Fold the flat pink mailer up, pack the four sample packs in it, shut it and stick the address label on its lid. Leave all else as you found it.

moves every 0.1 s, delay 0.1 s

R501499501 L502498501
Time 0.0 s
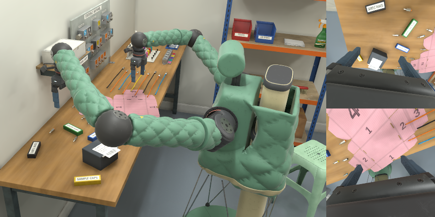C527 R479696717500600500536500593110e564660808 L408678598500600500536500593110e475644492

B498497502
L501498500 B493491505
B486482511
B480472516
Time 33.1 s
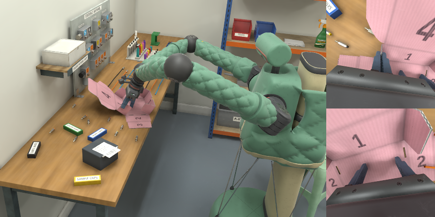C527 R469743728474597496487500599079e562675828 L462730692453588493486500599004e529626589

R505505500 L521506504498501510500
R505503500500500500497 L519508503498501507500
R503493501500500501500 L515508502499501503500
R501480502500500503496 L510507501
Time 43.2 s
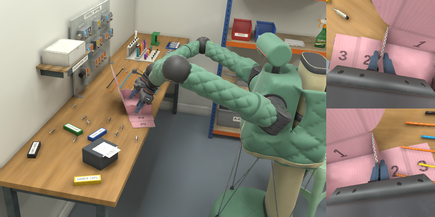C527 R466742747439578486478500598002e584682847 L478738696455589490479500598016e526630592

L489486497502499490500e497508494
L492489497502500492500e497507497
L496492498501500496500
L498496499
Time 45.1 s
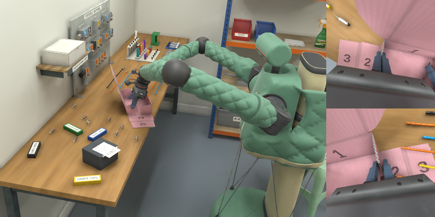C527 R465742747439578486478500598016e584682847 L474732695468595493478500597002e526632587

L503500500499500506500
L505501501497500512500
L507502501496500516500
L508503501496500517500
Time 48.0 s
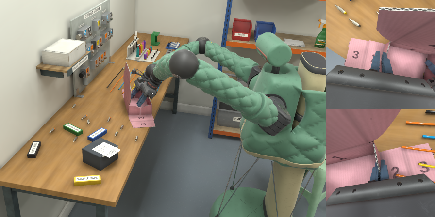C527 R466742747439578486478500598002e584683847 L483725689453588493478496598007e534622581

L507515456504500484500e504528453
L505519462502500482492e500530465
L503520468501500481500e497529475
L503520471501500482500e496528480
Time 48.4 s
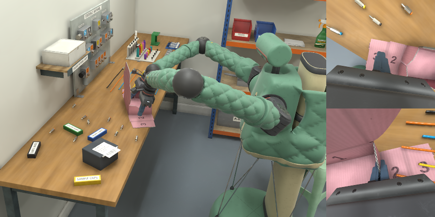C527 R466742747439578486479500598002e584683847 L485732670475597499478496597000e537632559

L502515477501500486500
L502509485500500491500
L502505491500500495500
L501503495500500497500
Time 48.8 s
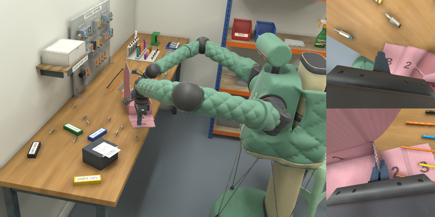C527 R466742747439578486479500598002e584683847 L486739660497600500478499597000e536641551

L500501497
L500500498500500499500
hold
L501499499
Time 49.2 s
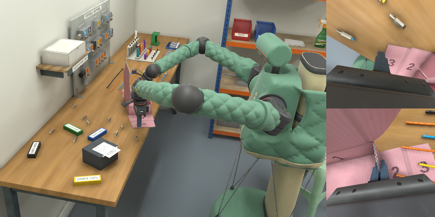C527 R466742747439578486479500598002e584683847 L486740658500600500478500597000e536642550

hold
hold
hold
hold
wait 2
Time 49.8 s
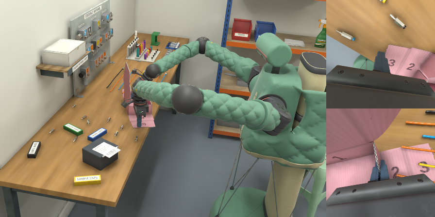C527 R466742747439578486479500598002e584683847 L486740658500600500478500597000e536642550

hold
L499505500
L498511500
L499511500
L500507501
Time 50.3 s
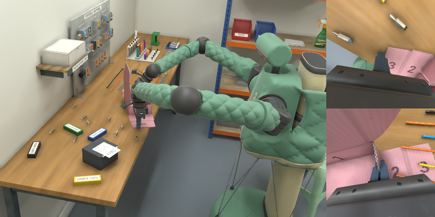C527 R466742747439578486479500598002e584683847 L485743658500600500478500597000e535644550

L500503504
L499500506501500501500e494502508
L499496505507500502500e501506494
L500492504514500504500e508514478
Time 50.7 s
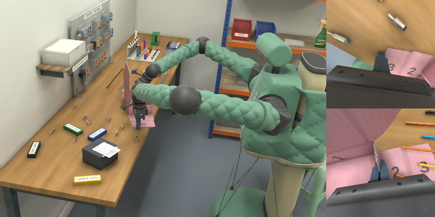C527 R466742747439578486479500598002e584683847 L485744659500600501478499597000e534644552

L500489503518500505500e512520469
L500488503519500505500e513522468
L500489504520500505500e513526469
L500490505520500505500e513526471
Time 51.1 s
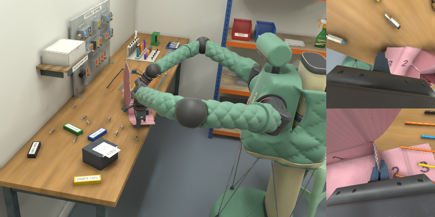C527 R466742747439578487479500598002e585683847 L484741660494596526478473594000e540650539

L500492507520500504500
L499494509518500505500
L498493513511499507500
L497491516503498508500
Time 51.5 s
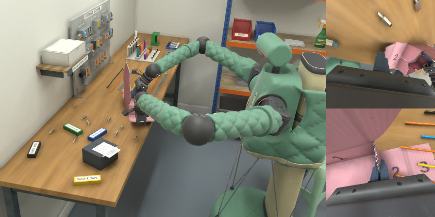C527 R466742748439578487479500598002e585683847 L484738663487586550481449584000e546660526

L496487523495497510500
L495484527488496510517e480462541
L495478525485496510500e481456547
L496472520485496509531e486458545
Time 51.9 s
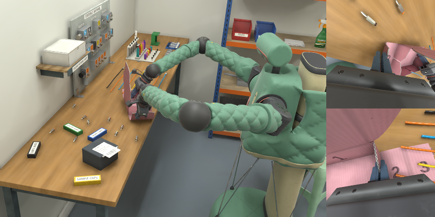C527 R466742747439578487479500598002e584683847 L482731671473588540484455588015e543651534

L496473519486497504500
L495477521488498500526
L494485524491499498500
L494494527494499499500
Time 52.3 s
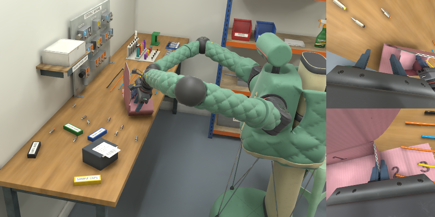C527 R466742747439578487479500598002e584683847 L480721680467592521482472594062e539635552

L493505529500500500500e482502533
L493513529505501502500e483510524
L496516523505500506500e486510520
L499516518501499510484e489503523
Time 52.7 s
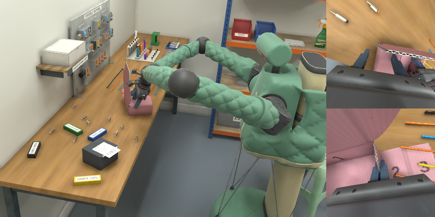C527 R466742747439578487479500598002e584682847 L477725693466591522483471594062e533634565

L500512514495498512500e491493532
L499508511491497511483e491489540
L499512506487496511500e491489545
L500517501485495510500e491492549
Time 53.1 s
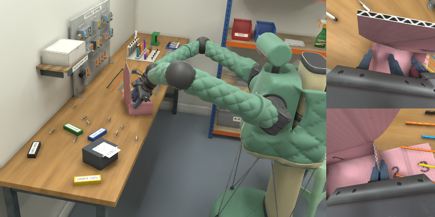C527 R466742747439578486478500598002e584682847 L476730699450586513484476596045e530630578

L500520499484495509500
L500519497485496508490
L501514494488496506500e492505532
L501509492491497503483e492510517
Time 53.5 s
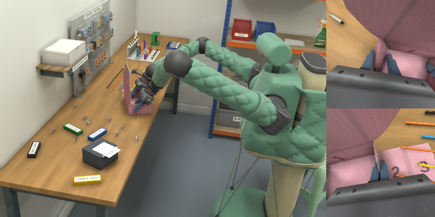C527 R466742747439578486479500598002e584682847 L476738699439579491479495598035e528626597

L502502490e495509504
L502500492499500501490
L502500493500500501490
L501500495500500501492
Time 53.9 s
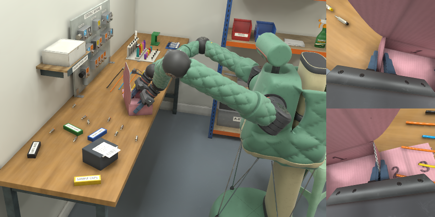C527 R466742747439578486478500598002e584682847 L476739697438577485477500597016e527627600

L501500496500500501492
L500500497499500501493
L500500497499500501494
L500500498500500501494
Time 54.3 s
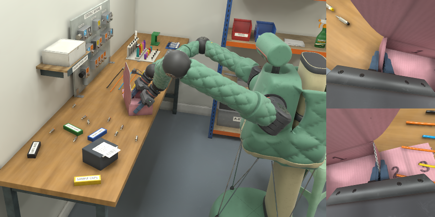C527 R466742747439578486478500598002e584682847 L477739696438577485477500597011e527627599

L500500498500500501495
R500504499500500503500
hold
hold
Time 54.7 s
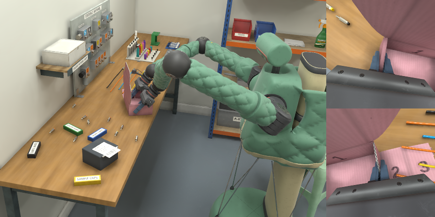C527 R466742747439578486478500598002e584682847 L477739696438577486477500597009e527627599

hold
hold
hold
hold
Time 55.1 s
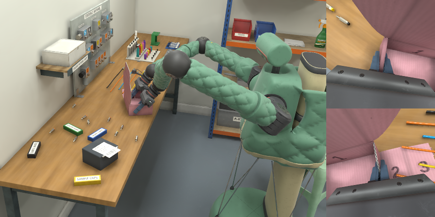C527 R466742747439578486478500598002e584682847 L477739696438577485477500597009e527627599

hold
hold
hold
L500503499
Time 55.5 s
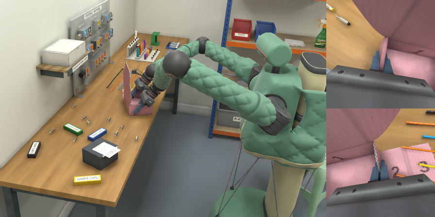C527 R466742747439578486478500598002e584682847 L477739696438577485477500597008e527627599

L500508499
L500512499
L500516499
L500520499
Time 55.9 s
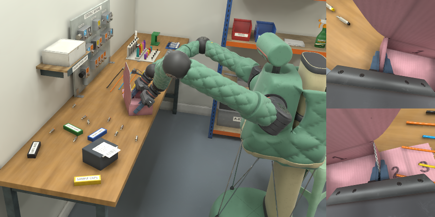C527 R466742747439578486478500598002e584682847 L477739696437577485477500597009e526628599

L500522499500501500505
L499523499
L499523499500501500510
L499522499500500502506
